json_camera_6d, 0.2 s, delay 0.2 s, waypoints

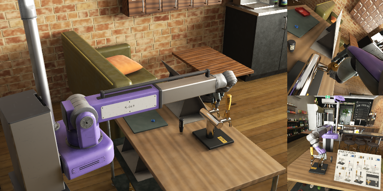R 398 47 1883, 5 89 46, -19 -44 88, 21, tips 15 29 122, 25 66 123, 6 65 123, -8 29 65, -17 31 57. Base. Camera 1886, -4 -89 -46
{"arm": {"position": [0.398, 0.047, 1.883], "rotation": [-0.981, 0.127, -0.149, -0.190, -0.443, 0.876], "gripper": 0.021, "thumb": [0.015, 0.029, 0.122], "index": [0.025, 0.066, 0.123], "middle": [0.006, 0.065, 0.123], "ring": [-0.008, 0.029, 0.065], "little": [-0.017, 0.031, 0.057]}, "base": [0.000, 0.000, 0.000]}

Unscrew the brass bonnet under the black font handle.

{"arm": {"position": [0.397, 0.046, 1.882], "rotation": [-0.977, 0.127, -0.169, -0.208, -0.443, 0.872], "gripper": 0.007, "thumb": [0.015, 0.033, 0.121], "index": [0.024, 0.063, 0.123], "middle": [0.006, 0.061, 0.122], "ring": [-0.008, 0.028, 0.064], "little": [-0.016, 0.031, 0.057]}, "base": [0.000, 0.000, -0.001]}
